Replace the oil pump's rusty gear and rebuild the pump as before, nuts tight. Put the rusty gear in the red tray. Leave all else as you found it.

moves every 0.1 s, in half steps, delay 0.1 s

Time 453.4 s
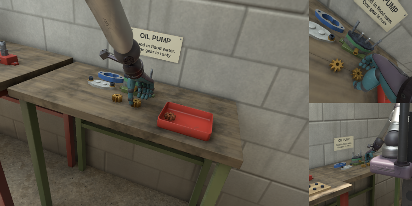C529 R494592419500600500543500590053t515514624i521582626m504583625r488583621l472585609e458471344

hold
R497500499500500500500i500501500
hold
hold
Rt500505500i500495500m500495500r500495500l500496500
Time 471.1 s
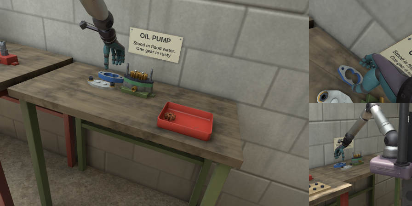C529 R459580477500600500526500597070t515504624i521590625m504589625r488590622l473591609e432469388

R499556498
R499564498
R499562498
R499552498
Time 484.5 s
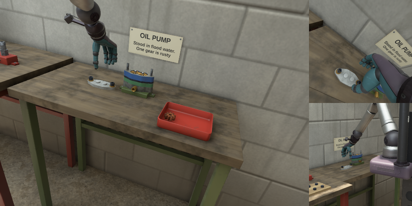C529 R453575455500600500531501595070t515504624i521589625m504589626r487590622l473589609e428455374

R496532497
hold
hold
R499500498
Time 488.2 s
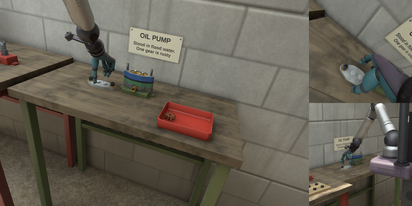C529 R453590455500600499531501595078t515500624i523593626m506594625r490540566l479539560e435464380

R499530498t500503500i501500500m500499500r500500499l501500500
Rt500499499i500501499
R499504498t500495499r500500501l500500501
hold
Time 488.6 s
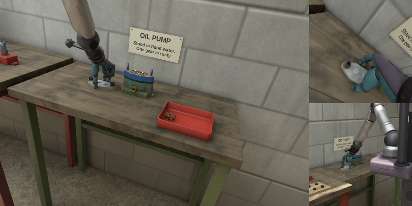C529 R453595455500600500531501595073t515503624i524591625m506591625r490540565l479539560e438468382

R499500498
Rt500504500i500496500m500498500
Rt500507500i500493500m500495500
hold
Rt500506500i500494500m500495500
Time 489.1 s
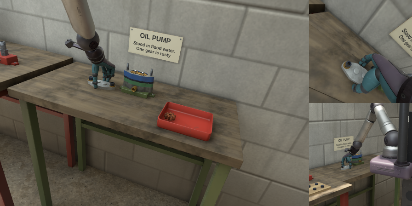C529 R453595455500600500531500595066t515506624i523587625m506589625r490540566l478539560e438469382

Rt500505500i500494500m500495500
Rt500505500i500494500m500495500
Rt500504500i500495500m500495500
Rt500499500i501500500m500495500
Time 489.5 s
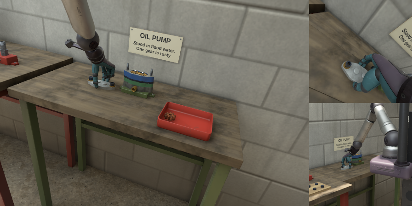C529 R453595455500600500531500595056t515511624i523582625m506583625r490540566l478539560e438469382

Rt500501500m500499500
Rt501509500i500496500m500497499r500500499l501500499
Rt501518499i499492500m500494499r500500497l501500497
Rt501522497i499489499m500491498
Rr500500497l501500497
Rt501521497i499489499m500489498r500500497l501501497
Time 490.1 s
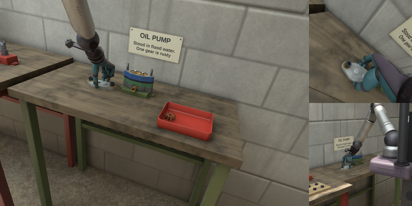C529 R453595455500600500531501595053t515513624i524581625m506581625r490540564l479539558e438469382

hold
Rr500500497l500500498
Rr500501497l500500498
hold
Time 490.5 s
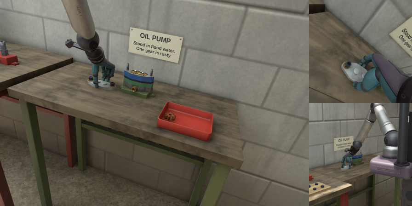C529 R453595455500600500531501595053t515513624i524580625m507581625r490540560l479540554e438469382

Rm499490498r500501498l500501498
R499494498
R499478498r500501498
R499454498
R499426498l500501499
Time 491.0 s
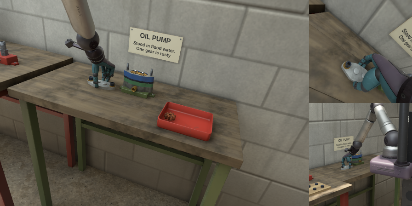C529 R453595455500600499531501595053t515513625i524581625m506581625r490541557l479541552e438468382

R499404498r499501499
R499392498
R501388497
R502388499
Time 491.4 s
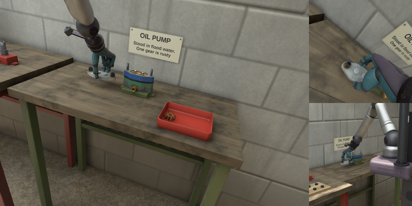C529 R453582455500600500531500595053t515513625i524581625m506581625r490542556l478542551e432459378

R512392498
R537404496
R568422490
R598450487e534504470
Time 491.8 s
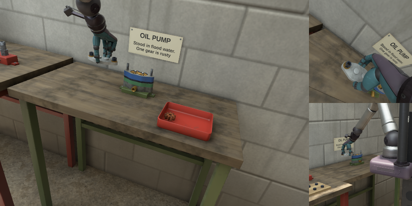C529 R455565455500600500531500595053t515513625i524581625m506581625r490542556l478542551e424451371

R617474485e554520477
R628490483e564534483
R630496482
R627496482502502499500
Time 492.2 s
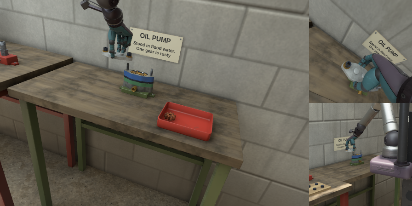C529 R472559453500600499531501595053t515513625i524581625m506581625r490542556l478542551e431453366

R615500484
R584514487
R555522492
R527520494
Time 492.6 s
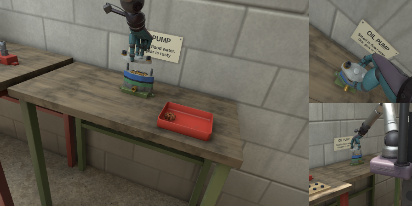C529 R490560451500600500532500595053t515513624i524581625m506581625r490542556l478542551e441459364

hold
hold
hold
hold
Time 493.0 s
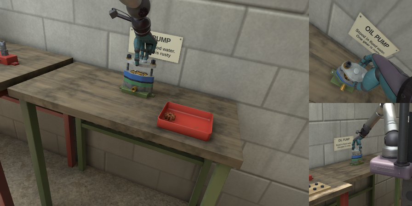C529 R494563450500600500532500595053t515513624i524581625m506581625r490542556l478542551e444462364

hold
hold
hold
R496496497
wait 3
R497502499500498500500
R496506497
hold
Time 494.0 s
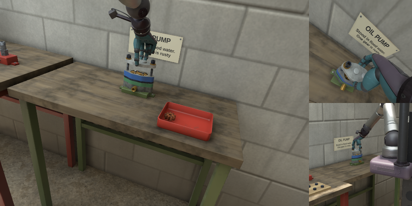C529 R494563450500600500532500595053t515513625i524581625m506581625r490542556l478542551e444462364

hold
R499498498
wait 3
R497502499
R497508499
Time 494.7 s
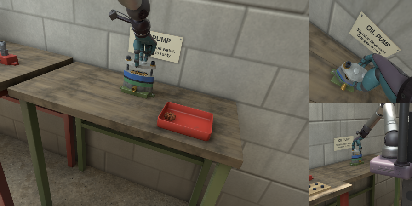C529 R494564450500600500531500595053t515513625i524581625m506581625r490542556l478542551e444463364

hold
hold
hold
hold
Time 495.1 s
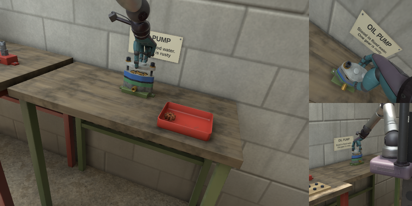C529 R494566450500600500531500595053t515513624i524581625m506581625r490542556l478542551e445463364

R498502497
R498508497
R498512497
R499512498
hold
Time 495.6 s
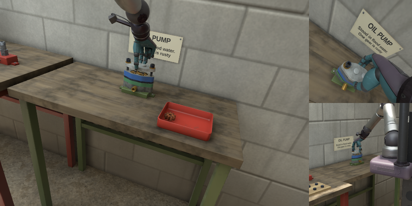C529 R494567450500600500531500595053t515513625i524581625m506581625r490542556l478542551e445464364

hold
R497498499
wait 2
R497502499
R499508498
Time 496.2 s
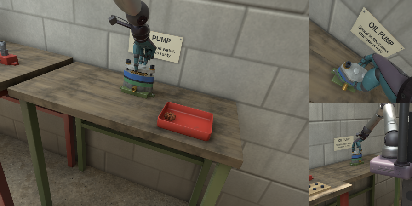C529 R494568450500600500531500595053t515513625i524581625m506581625r490542556l478542551e446465365

R499512498500498500500
R499512498
R499514498
R497514499
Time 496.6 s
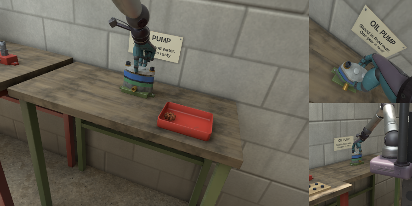C529 R494570450500600500531500595053t515513625i524581625m506581625r490542556l478542551e447466365

R497510499
hold
hold
hold
R498500497t500511499i500494500m500495500
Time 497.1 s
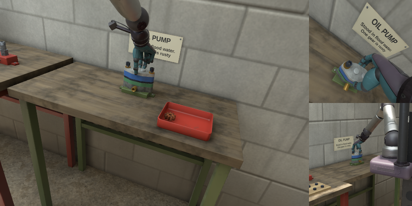C529 R494572450500600500531500595053t515513624i524581625m506581625r490542556l478542551e448467365

Rt501500500i500499500m500499500
Rt500498500i500502500m500502500
Rt500496500i500504500m500504500
Rt500492500i500509500m500509500r500499502l500499501
Ri500507500m500507500r501497503l500499504
Rt500496500r500499506l500499503
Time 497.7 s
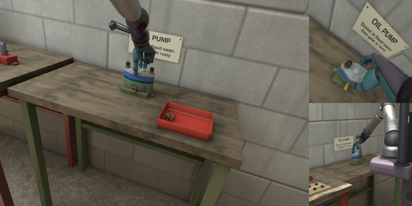C529 R494573450500600500531500595062t515508625i524586626m506586626r490542556l478541551e448467365

Rr500499504l501499505
R497488499r500500503l501499504
R499470498r500500502l501499504
R499454498r500500502
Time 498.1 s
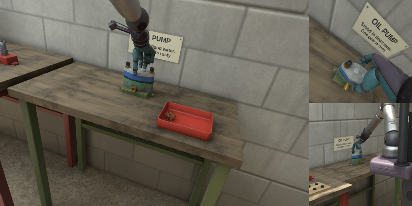C529 R494572450500600500531500595071t515504625i524590626m506590626r490540562l478540557e448467365

R498444497m500499500r500500502
R498450497r500500502l500500501
Rr500500502
R499484498500502500500
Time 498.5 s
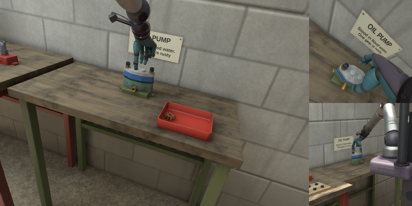C529 R494565450500600500531500595070t515504625i524590626m506589626r490540564l479539559e445463364

hold
hold
hold
hold
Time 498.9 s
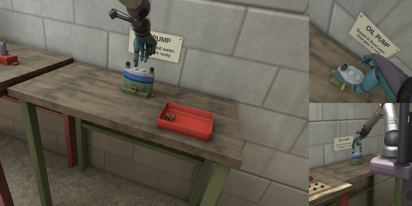C529 R494563450500600500531500595070t515504625i524590626m506589626r490540566l479539560e444462364

Rt501498500i499502500m500495499
Rt500493500i496508500m499477490
Rt500488499i493513499m499462472
Rt500486498i493513498m500463459
Rm501478461
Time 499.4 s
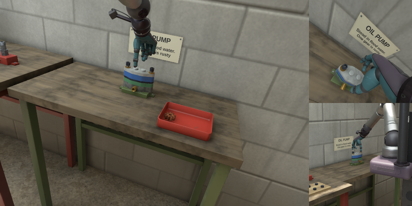C529 R494563450500600500531500595069t515495624i519601625m505557607r490540566l479539560e444462364

Rm501492477
Rt500498500
Rm500500497
Rm500500498
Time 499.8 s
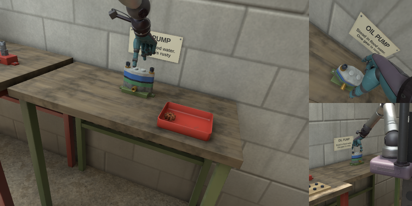C529 R494563450500600500531500595072t515487623i516606624m506543576r490540566l479539560e444462364

R490498499t500517502i499483502
R477498499t500512502
R458496498t500513501i500486501
R439496497t500509499i500497499
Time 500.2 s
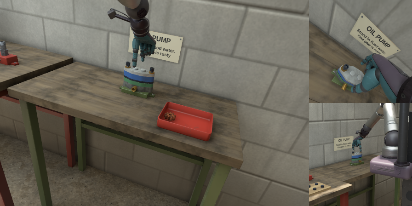C529 R492563450500600500531500595052t515500625i515590626m506543574r490540566l479539560e444462364

R433496499i500497500
R437496498t500503500i500497500
R453496499t500502500i500496500
R473498497t500508500i500490500m500500498r500501499l500500499
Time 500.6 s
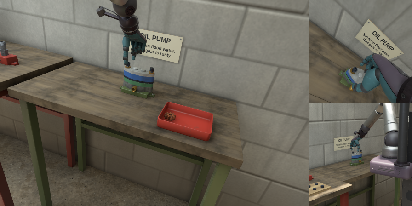C529 R482563450500600500531500595043t515507624i515586626m506543574r490540566l479539560e439458364

Rt500504500i500497500m500500499r500501500l501500500
Rt500499500i500502500m500500501r500500501
Rm500500501
hold
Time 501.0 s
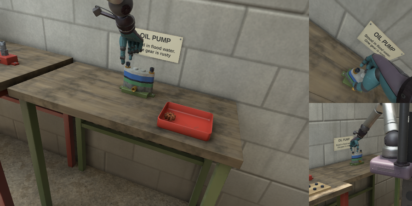C529 R480563450500600500531500595038t515510625i515583625m506543574r490540566l479539559e438456364

R496500497
R497508495
R496516493
R496524493
R500524491
